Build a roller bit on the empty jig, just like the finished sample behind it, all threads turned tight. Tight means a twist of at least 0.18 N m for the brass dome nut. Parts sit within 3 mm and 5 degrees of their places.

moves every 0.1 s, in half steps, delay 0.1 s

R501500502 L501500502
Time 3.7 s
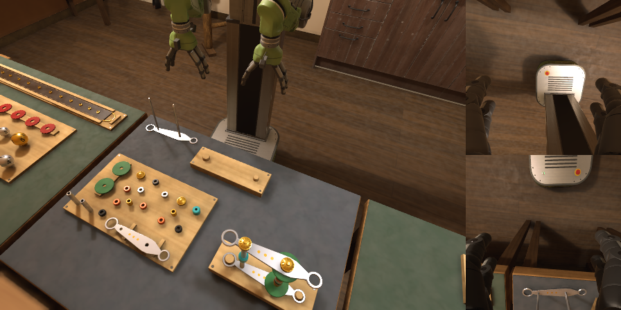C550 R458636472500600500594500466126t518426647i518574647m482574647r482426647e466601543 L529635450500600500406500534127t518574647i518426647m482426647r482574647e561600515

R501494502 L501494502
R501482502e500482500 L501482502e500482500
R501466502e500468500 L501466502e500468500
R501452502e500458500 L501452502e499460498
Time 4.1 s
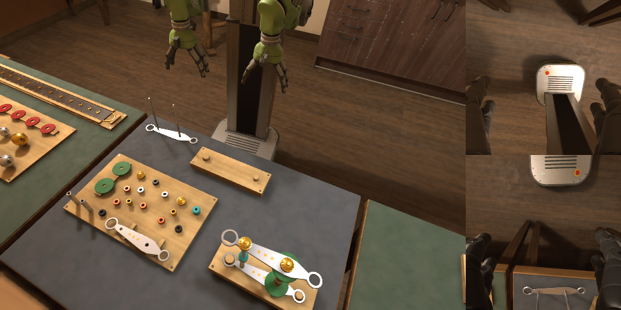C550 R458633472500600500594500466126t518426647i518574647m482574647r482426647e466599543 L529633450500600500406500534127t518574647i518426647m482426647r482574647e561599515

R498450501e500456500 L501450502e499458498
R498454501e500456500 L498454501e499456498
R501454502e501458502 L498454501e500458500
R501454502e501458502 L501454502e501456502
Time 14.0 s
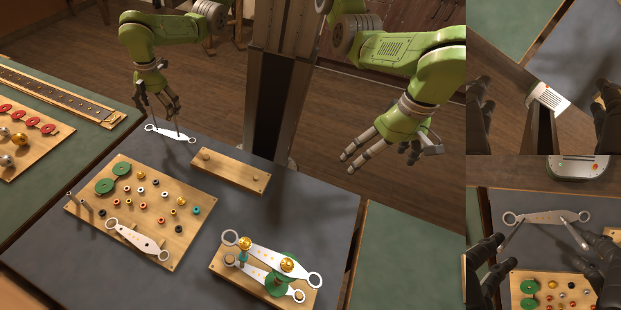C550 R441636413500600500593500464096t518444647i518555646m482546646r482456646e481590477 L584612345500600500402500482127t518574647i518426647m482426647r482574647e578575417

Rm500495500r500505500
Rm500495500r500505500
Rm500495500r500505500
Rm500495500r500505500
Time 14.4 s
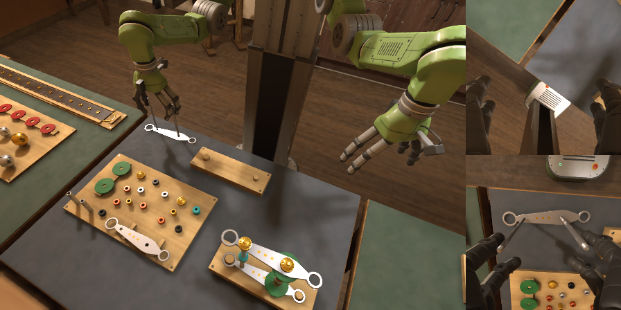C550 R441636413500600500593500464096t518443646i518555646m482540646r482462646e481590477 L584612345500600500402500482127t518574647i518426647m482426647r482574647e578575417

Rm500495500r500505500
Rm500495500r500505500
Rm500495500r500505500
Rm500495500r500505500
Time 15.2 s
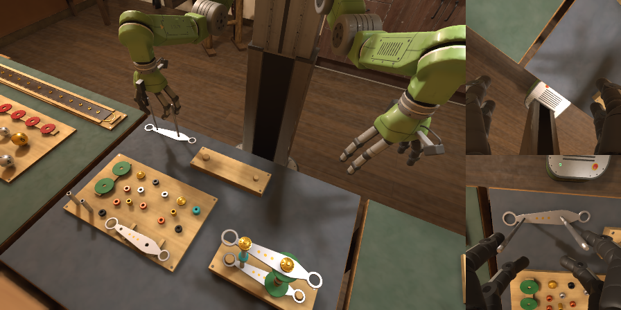C550 R441636413500600500593500464096t518443646i518555646m482529646r482473646e481590477 L584612345500600500402500482127t518574647i518426647m482426647r482574647e578575417

Rm500495500r500505500
Rm500495500r500505500
Rm500495500r500505500
Rm500495500r500505500
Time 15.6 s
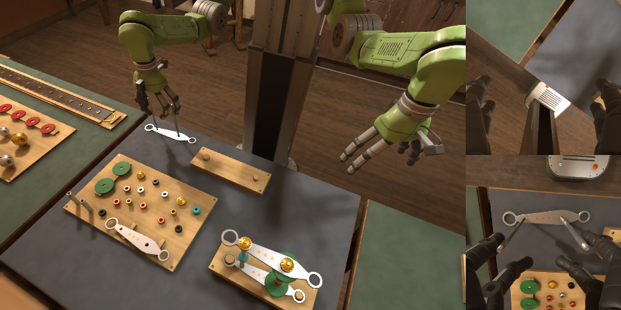C550 R441636413500600500593500464096t518443646i518555646m482523646r482479646e481590477 L584612345500600500402500482127t518574647i518426647m482426647r482574647e578575417

Rm500495500r500505500
Rm500495500r500505500
Rm500495500r500505500
Rm500495500r500505500
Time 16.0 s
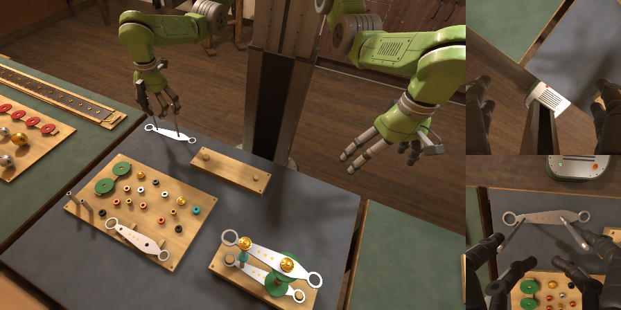C550 R441636413500600500593500464096t518443646i518555646m482518646r482484646e481590477 L584612345500600500402500482127t518574647i518426647m482426647r482574647e578575417

Rm500495500r500505500
Rm500495500r500505500
Rm500495500r500505500
Rm500495500r500505500
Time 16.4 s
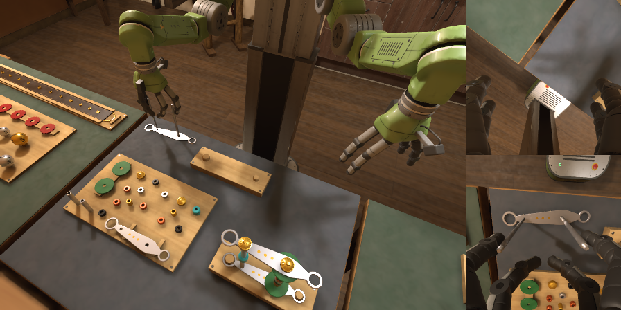C550 R441636413500600500593500464096t518443646i518555646m482511647r482491647e481590477 L584612345500600500402500482127t518574647i518426647m482426647r482574647e578575417

Rm500495500r500505500
Rm500495500
Rt500510500i500494501m500496498r500504498
Rt500514500i500488501m500491495r500509495
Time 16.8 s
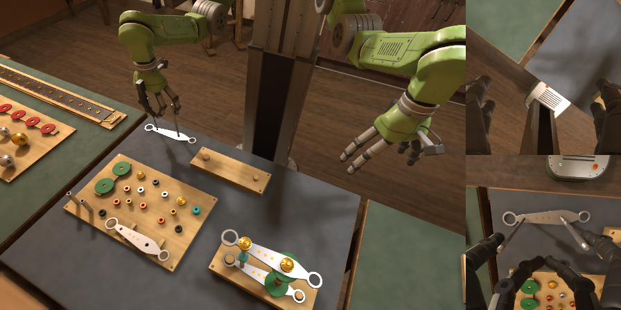C550 R441636413500600500593500464096t518443646i518555646m482508647r482494647e481590477 L584612345500600500402500482127t518574647i518426647m482426647r482574647e578575417

Rt500517500i500482501m500487493r500514493
Rt500513500i500481500
hold
Ri500482500
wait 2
R500488503
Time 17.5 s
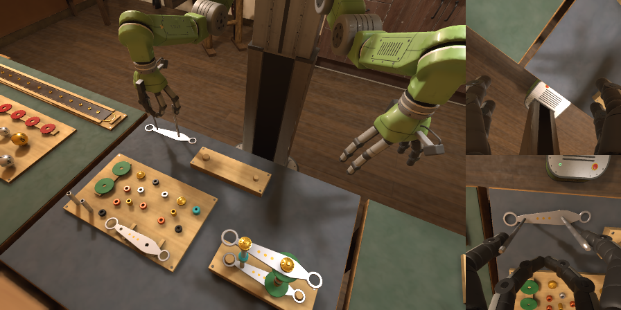C550 R441636413500600500593499464090t518449646i518555646m482507646r482495646e481590477 L584612345500600500402500482127t518574647i518426647m482426647r482574647e578575417

R500474503
R503456500
R508442497
R521448488500502500500
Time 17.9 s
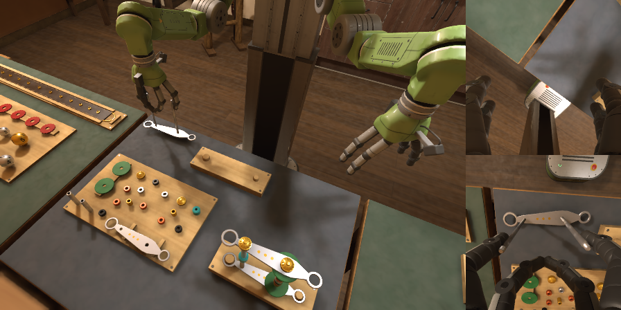C550 R441629413500600499593500464089t518449646i518555646m482507646r482495646e481588476 L584612345500600500402500482127t518574647i518426647m482426647r482574647e578575417

R535464477
R552480462500502500500e503486483
R568492451500504500500e504490478
R578498444500504500500e506494471
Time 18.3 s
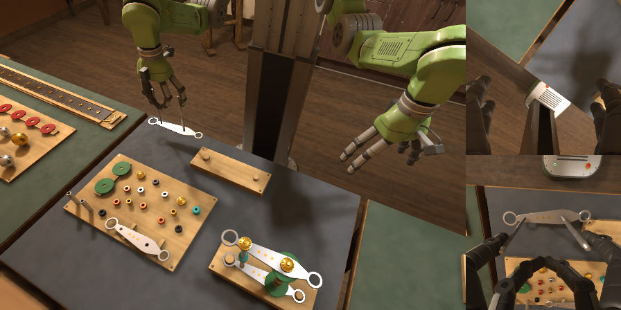C550 R450623406499600500593500462089t518449646i518555646m482507646r482495646e481583474 L584612345500600500402500482127t518574647i518426647m482426647r482574647e578575417

R581500441499504498500
R583498440499504498500
R583498440499504498500
R583498440499506498500
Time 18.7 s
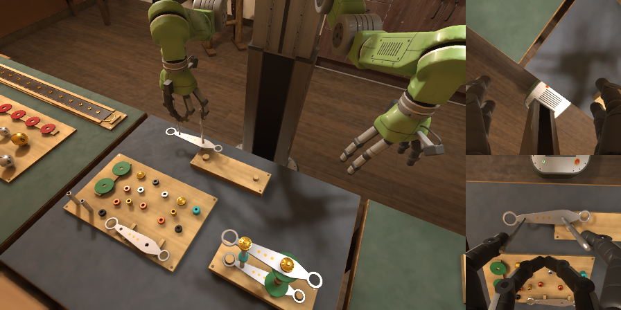C550 R468623393499600500591501459089t518449646i518555646m482507646r482495646e483583466 L584612345500600500402500482127t518574647i518426647m482426647r482574647e578575417

R580498440
R577498442499504498500
R571498448498504497500
R558498458498504497500
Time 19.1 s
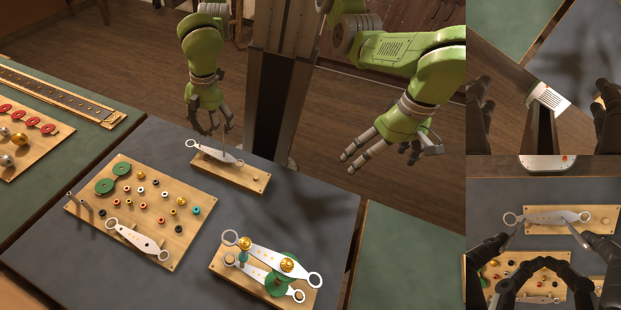C550 R485624380499600501590501456089t518449646i518555646m482507646r482495646e486583455 L584612345500600500402500482127t518574647i518426647m482426647r482574647e578575418

R545498467
R532498479
R517496490
R505496496
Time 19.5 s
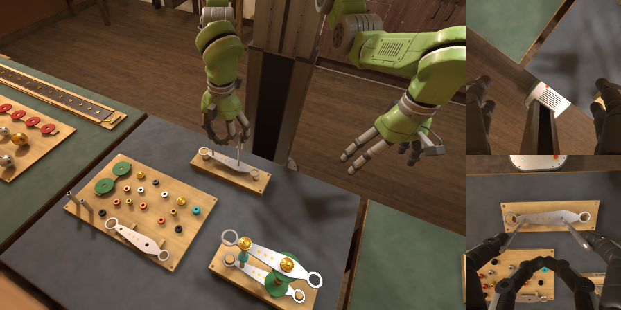C550 R494624373500600500589500455089t518449646i518555646m482507646r482495646e490583447 L584612344500600500402500482127t518574647i518426647m482426647r482574647e578575418

hold
hold
hold
R500504500500502500500
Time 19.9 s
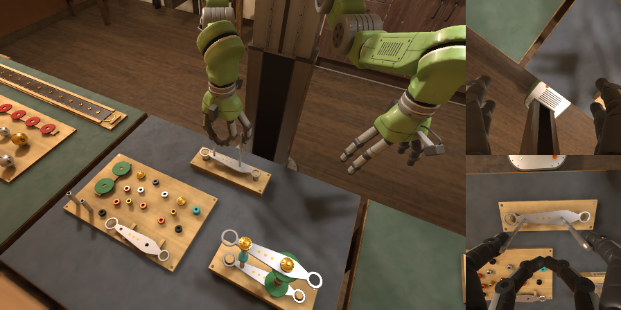C550 R494624372500600500589500455089t518449646i518555646m482507646r482495646e490583446 L584612345500600500402500482127t518574647i518426647m482426647r482574647e578575418

R502510496
R502514496
R500514500
R497514502
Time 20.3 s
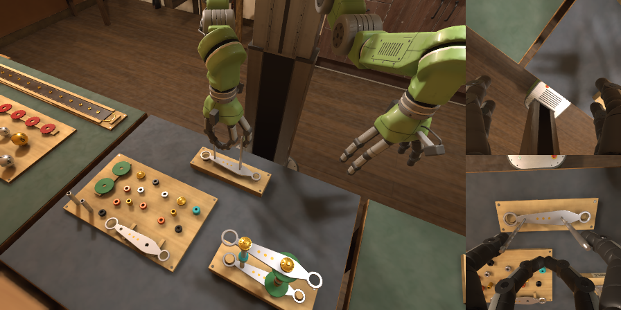C550 R495627371500600500589500454089t518449646i518555646m482507646r482495646e490584446 L584612344500600500402500482127t518574647i518426647m482426647r482574647e578575418

R498512504
R500510503
R500508503
hold
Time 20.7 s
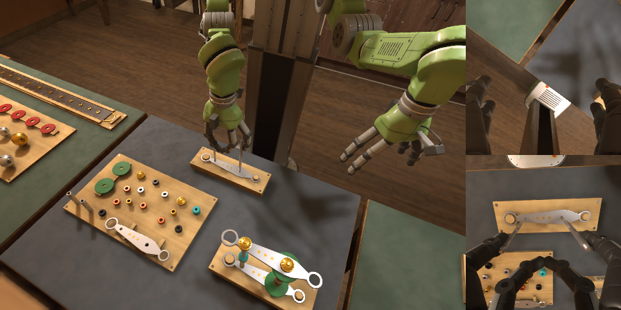C550 R495630371500600500589500454089t518449646i518555646m482507646r482495646e490586446 L584612345500600500402500482127t518574647i518426647m482426647r482574647e578575418

hold
R500502503t500509500i500487501m500491496r500509496
Rt500503501i500496501m500497499r500503499
Rt500499500i500501500m500501500r500499500
Rt500499500i500501500m500501500r500499500
Rt500498500i500502500m500502500r500498500
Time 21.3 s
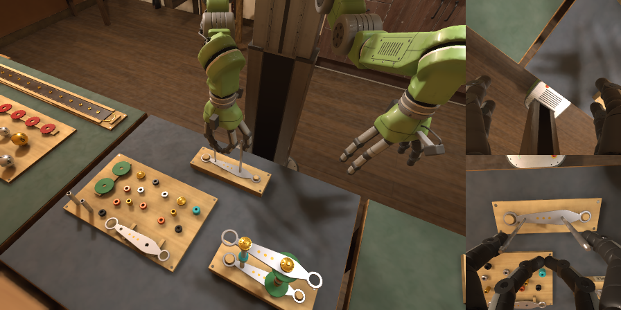C550 R495630371500600500589500454093t518448647i518556646m482508646r482494647e490587446 L584612345500600500402500482127t518574647i518426647m482426647r482574647e578575417

Rt500498500i500502500m500502500r500498500
Rt500495500i500505500m500507500r500493500
Rt500492500i500510500m500518500r500482500
Rt500488500i500514500m500523500r500474500
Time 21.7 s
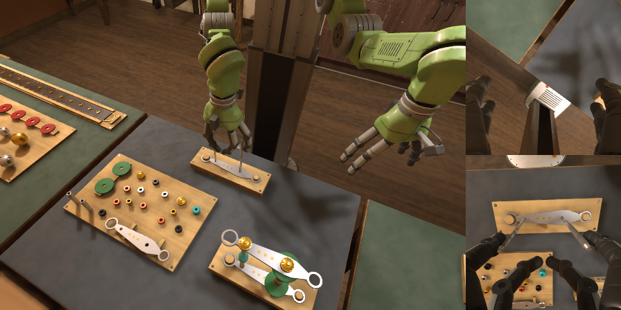C550 R495630371500600500589500454100t518444647i518560646m482512646r482490646e490587446 L584612345500600500402500482127t518574647i518426647m482426647r482574647e578575418

Rt500485500i500509501m500530501r500468501
Rt500488500i500507500m500537500r500462500
Rt500493500m500540500r500460500
Rt500501501m500532499r500468499
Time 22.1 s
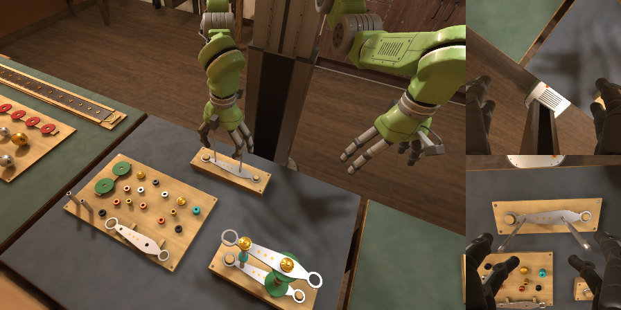C550 R495630371500600500589500454126t518427647i518573647m482549648r482452648e490587446 L584612345500600500402500482127t518574647i518426647m482426647r482574647e578575418

Rt500500501
Rt500499500
hold
hold
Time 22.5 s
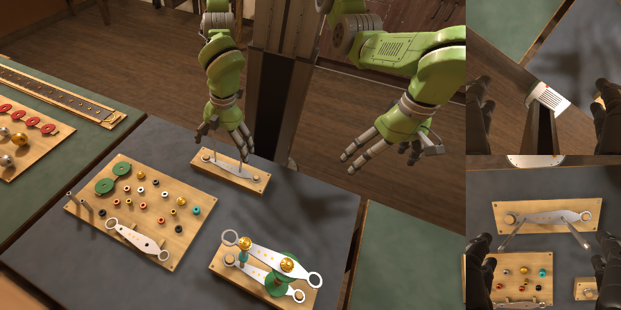C550 R495630371500600500589500454126t518427647i518574646m482574647r482426647e490587446 L584612345500600500402500482127t518574647i518426647m482426647r482574647e578575418

R498486504
R495470504
R484448509497502502500
R469432518495506504500t500502500i500498500m500498500r500502500
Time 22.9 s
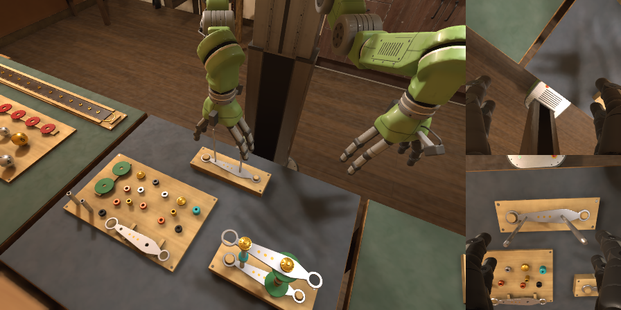C550 R494626371500600499589500454126t518426647i518574646m482574647r482426647e490585446 L584612345500600500402500482127t518574647i518426647m482426647r482574647e578575418

R447436529491508504500t500507500i500492500m500493500r500507500
R425450537487512507500t500512500i500488500m500488500r500511500
R412470542487514509500t500511500i500488500m500489500r500511500
R407484545487514509500t500509499i500489499m500490499r500510499e481504556 Le499502498
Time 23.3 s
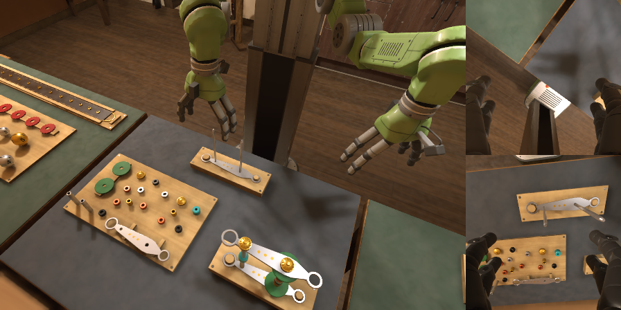C550 R481613377495600491585499448113t518435647i518564647m482565647r482435647e487582452 L584612345500600500402500482127t518574647i518426647m482426647r482574647e578575418

R407502545485514511500t500506500i500489500m500490500r500510500e485516558
R407514542485516513500t500505500i500488500m500489500r500510500e491530559
R410530543485516513500t500505500i500487500m500488500r500511500
R416538541485516513500t500507500i500490500m500489500r500511500
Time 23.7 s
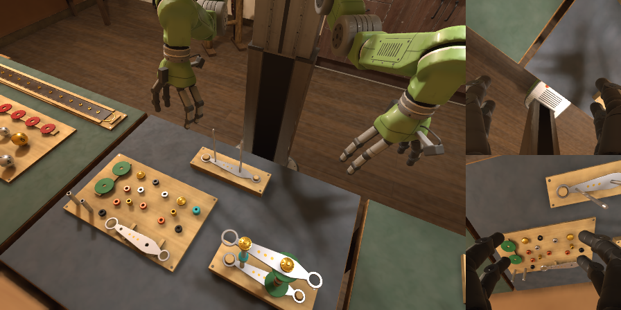C550 R461615386486597481579499439091t518444647i518551647m482552647r482447647e484586465 L584612345500600500402500482127t518574647i518426647m482426647r482574647e578575417

R421550540485518516500t500508500i500495500m500496500r500509500
R424558538485518516500t500509500i500497500m500495500r500504500
R430566536486516515500t500509500r500503500
R434572535486516515500t500499500i500494500m500494500r500505500
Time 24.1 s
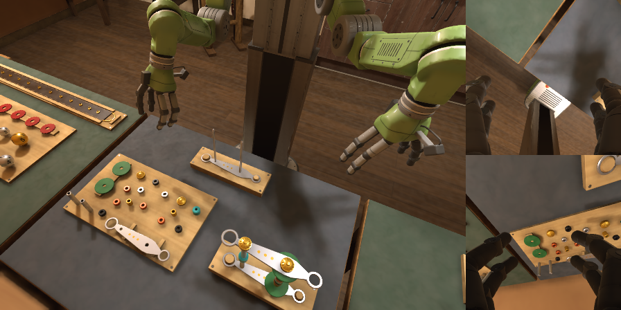C550 R443626394474593473571499429074t518454647i518543647m482544647r482457647e484596477 L584612345500600500402500482127t518574647i518426647m482426647r482574647e578575417

R439576532487516517500t500497500i500499500m500499500r500501500
R442578529487516517500t500502500
R450572526489514515500i500497500m500497500r500503500
R458562523489510513500t500501500i500501500m500501500r500499500
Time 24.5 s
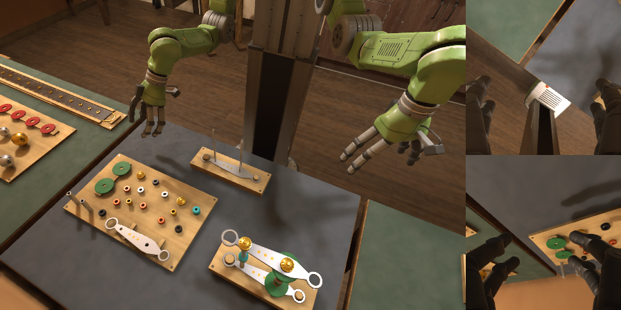C550 R430642400460586468562500422070t518455647i518541647m482542647r482458647e488602487 L584612345500600500402500482127t518574647i518426647m482426647r482574647e578575417

R470546517493508510500t500502500
R484530512495506506500
R492514506
Ri500501500
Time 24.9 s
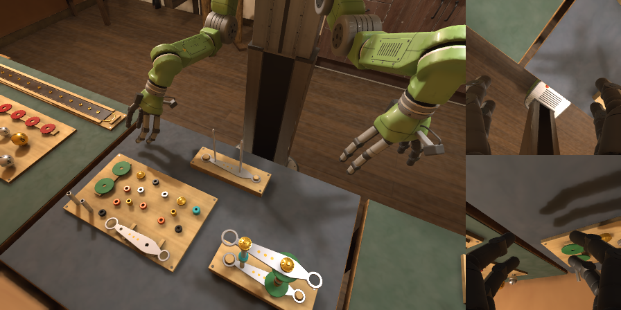C550 R424651403454582466558499418068t518458647i518541647m482542647r482458647e490605491 L584612345500600500402500482127t518574647i518426647m482426647r482574647e578575417

hold
R501500502
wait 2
B502500500
B510501499
